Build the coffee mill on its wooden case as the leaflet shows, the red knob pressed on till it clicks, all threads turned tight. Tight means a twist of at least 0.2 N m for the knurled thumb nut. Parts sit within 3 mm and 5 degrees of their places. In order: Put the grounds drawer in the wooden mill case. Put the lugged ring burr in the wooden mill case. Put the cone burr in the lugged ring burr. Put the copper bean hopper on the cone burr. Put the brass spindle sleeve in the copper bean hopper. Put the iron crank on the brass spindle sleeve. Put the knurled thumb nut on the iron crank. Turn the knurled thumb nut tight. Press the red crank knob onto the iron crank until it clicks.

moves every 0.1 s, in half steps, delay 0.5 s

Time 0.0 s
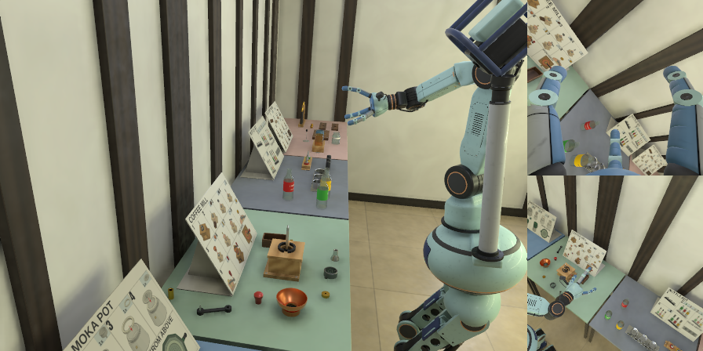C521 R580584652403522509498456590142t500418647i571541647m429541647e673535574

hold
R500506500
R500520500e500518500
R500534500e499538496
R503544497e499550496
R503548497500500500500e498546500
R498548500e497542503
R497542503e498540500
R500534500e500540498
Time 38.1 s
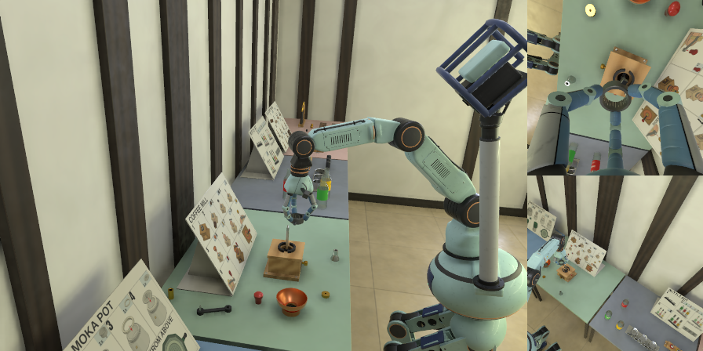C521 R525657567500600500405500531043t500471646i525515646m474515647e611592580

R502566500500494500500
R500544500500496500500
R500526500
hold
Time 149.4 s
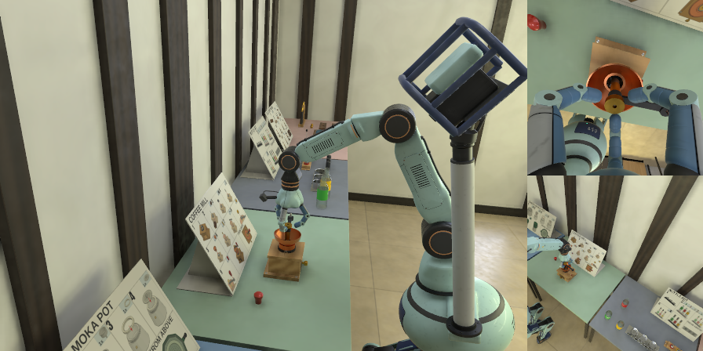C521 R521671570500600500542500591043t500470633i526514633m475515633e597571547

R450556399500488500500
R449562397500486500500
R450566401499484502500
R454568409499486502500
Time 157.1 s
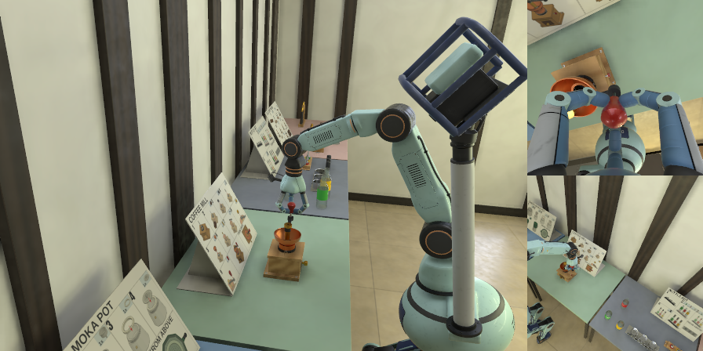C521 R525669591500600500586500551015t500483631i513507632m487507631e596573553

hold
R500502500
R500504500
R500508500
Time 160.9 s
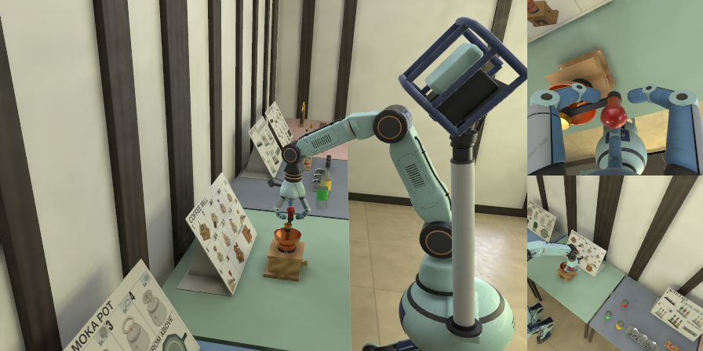C521 R525673591500600500587500550043t500469633i525514632m475514632e594574554

R521408476
R531424461
R540450453
R540470455
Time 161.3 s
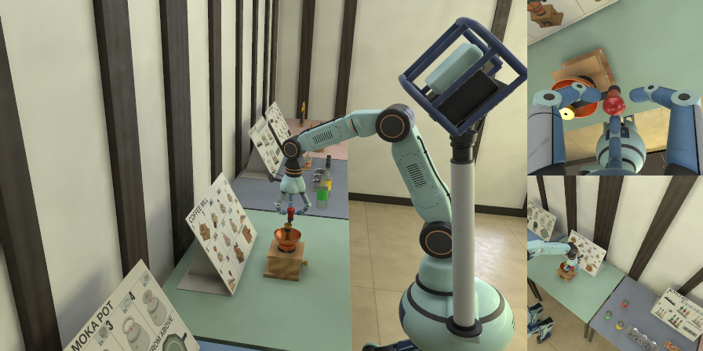C521 R525664591500600500587500550044t500470633i526515633m474515632e598572552

R534482463
R522490474
R514496482
hold
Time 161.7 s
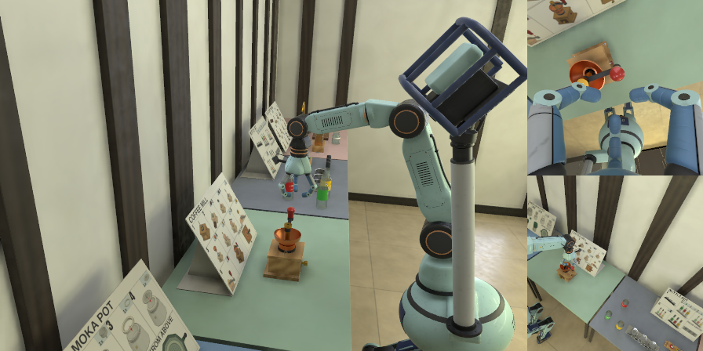C521 R530646585500600500587500550044t500470633i526515633m474515632e608566546

hold
hold
R500500500
hold
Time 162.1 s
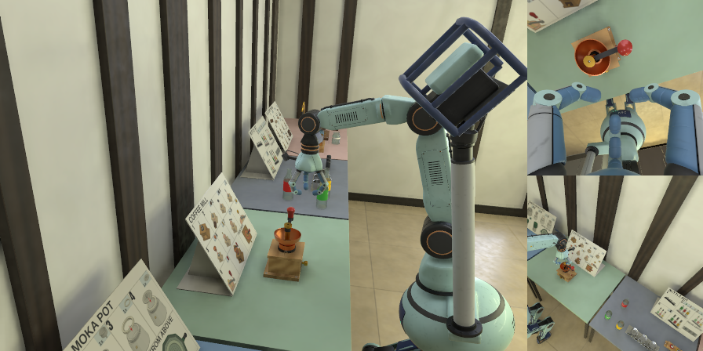C521 R537643578500600500587500550044t500470633i526515633m474515632e615564542

hold
hold
hold
hold
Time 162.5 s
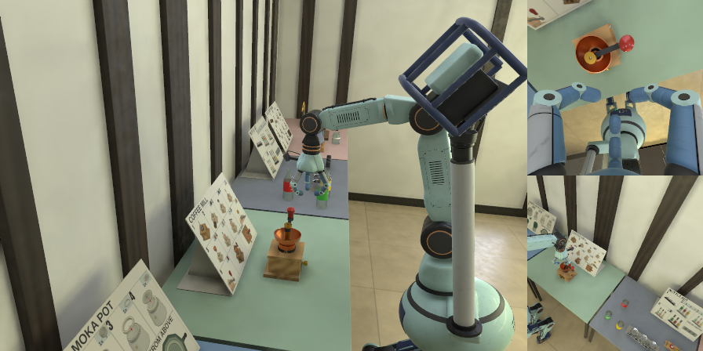C521 R537643577500600500587500550044t500470633i526515633m474515632e615564542

hold
hold
hold
hold
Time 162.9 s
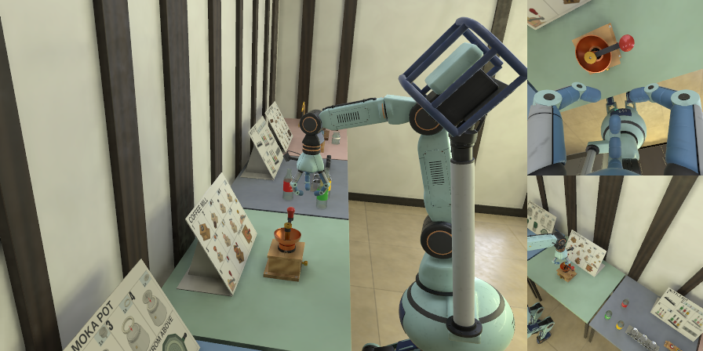C521 R538643577500600500587500550044t500470633i526515633m474515632e615564542

hold
hold
hold
hold
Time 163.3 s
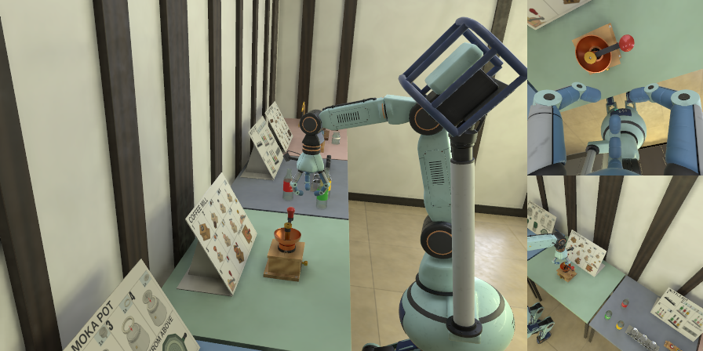C521 R538643577500600500587500550044t500470633i526515633m474515632e615564542

done
